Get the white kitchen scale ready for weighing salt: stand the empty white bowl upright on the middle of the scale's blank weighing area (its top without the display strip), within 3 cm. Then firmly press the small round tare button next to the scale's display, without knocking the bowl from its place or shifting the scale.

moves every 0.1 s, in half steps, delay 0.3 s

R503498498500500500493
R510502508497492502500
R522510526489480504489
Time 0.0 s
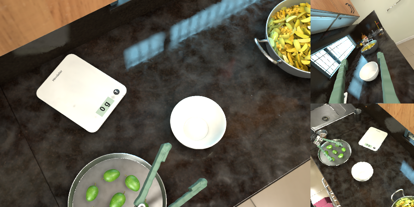C568 R518705299561510579570540441096e525633207

R531516537483472507500
R534518538482468508493
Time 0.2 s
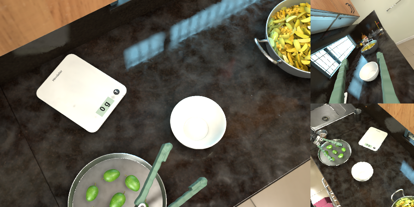C568 R518705299560510580571540442089e525633207

R532518539482468508500
R535516540482468508493
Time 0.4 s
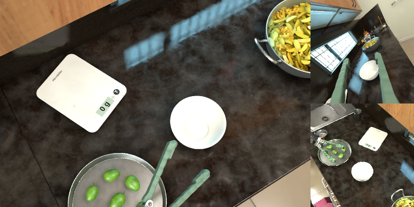C568 R520706302555514583574539445082e529630208

R535516540482468508500
R537516539482470508494
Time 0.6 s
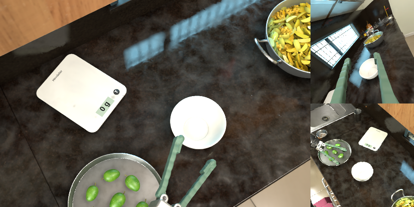C568 R524709307541522588580537453075e537626210

R538516540482470508500
R538514540482468508493
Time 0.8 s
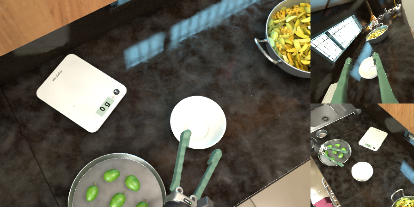C568 R528711312530530591584537461068e546622212

R538514538482468508500
R538512533483468507500
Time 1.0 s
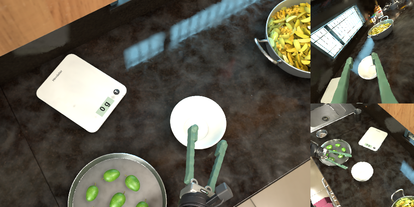C568 R532713317518537591587537468062e554619214

R528508520487476505500
R513502506
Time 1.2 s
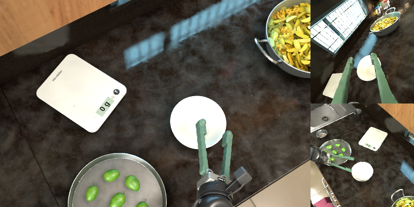C568 R536715322506543590589538476055e563616216

Re474506527
hold
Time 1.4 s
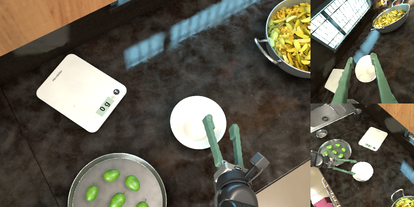C568 R540716325495548587590539483055e571615217

Re475506529
R501496497
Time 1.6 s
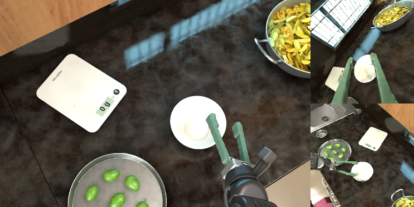C568 R541717326493550586591539485055e574615217

Re479506531
hold
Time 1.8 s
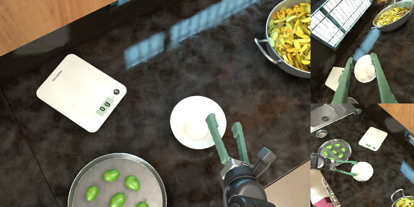C568 R541717326493550586591539485055e575615218

Re480506533
hold
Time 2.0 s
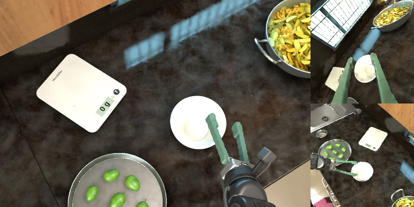C568 R541717326493550586591539485055e575615218

Re484506535
hold
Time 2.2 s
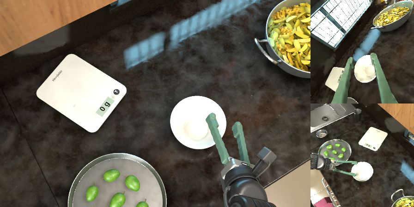C568 R541717326493550586591539484055e576615218

Re487506538
hold
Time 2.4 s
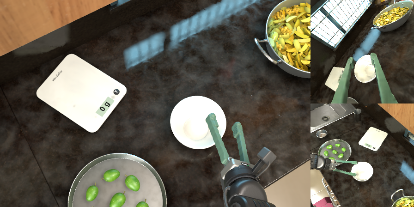C568 R541717326493550586591539485055e576615218

Re490506543
hold
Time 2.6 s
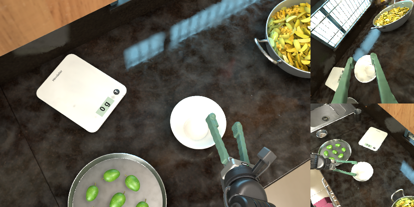C568 R541717326493550586591539484055e577615219

Re496508544
hold
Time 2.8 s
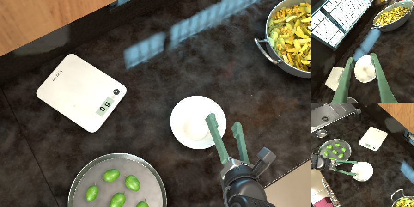C568 R541717326493550586591539485055e577615219

Re500508547
hold
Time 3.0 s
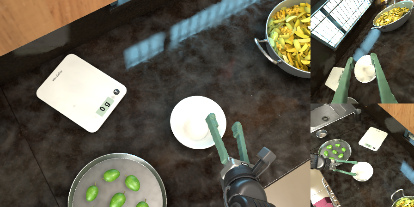C568 R541717326493550586591539485055e578614220

Re504508551
hold
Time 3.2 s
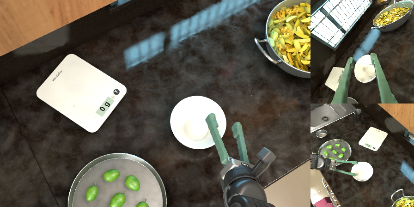C568 R541717326493550586591539485055e578615220

Re511510554
Re516510558
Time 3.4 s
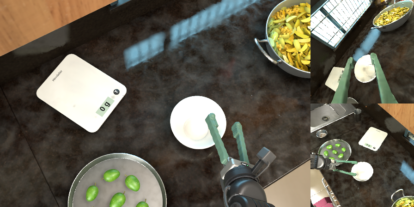C568 R541717326493550586591539484055e579615220

Re519510561
Re522510561
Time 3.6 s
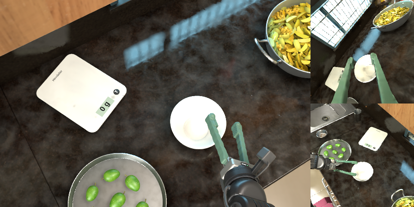C568 R540717326493550586591539485055e579615221

Re528512563
R505494497e531514565
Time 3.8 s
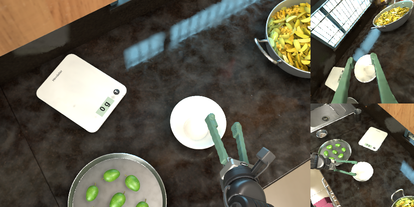C568 R540717326493550586591539484055e581615222

R505492497e537514566
R504490495e543516572
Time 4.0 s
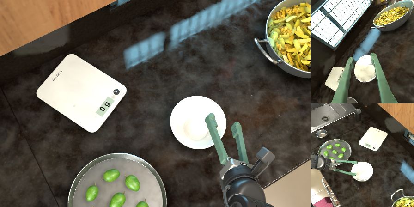C568 R540717326493550586591539484055e582615223

R505490497e551520579
Re561524587
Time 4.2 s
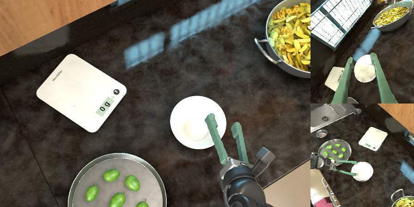C568 R541717326493550586591539484055e583615224

Re570532598
R504492495e574540605
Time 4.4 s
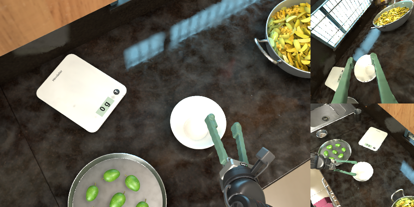C568 R540717326493550586591539484055e586615225

R504494495e570546607
R506496499498498501493e564550597
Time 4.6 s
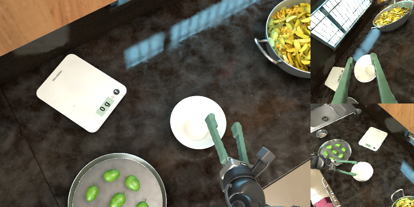C568 R541717326493550586591539484055e590616229

R518504510493486504500e578546565
R534512522488476507500e593542536
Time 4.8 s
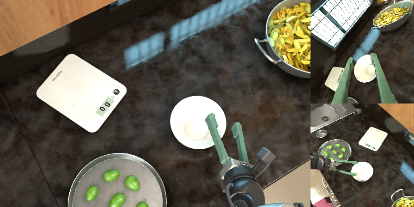C568 R541717326493550586591539484055e598618235

R555526526486472508500
R564542525488474507500
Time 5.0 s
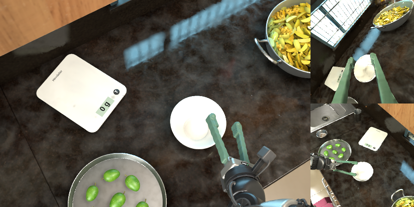C568 R541717326492551585591539485048e605622242

R552548509488478507500
R535542489489482504500
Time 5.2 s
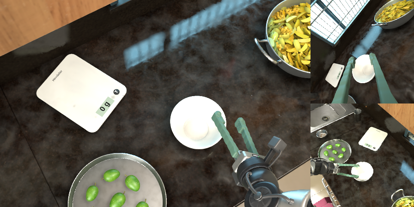C568 R544719328485554583591540490048e616625242

R517522485494488501500
R507506491498496501500
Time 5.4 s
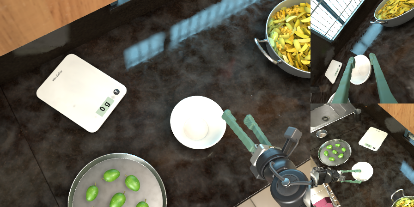C568 R551723332476558578591542497048e629631242

hold
hold
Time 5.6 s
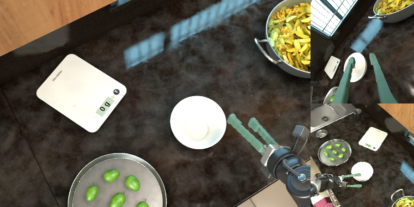C568 R554728331469560574590544502048e637636242

hold
hold
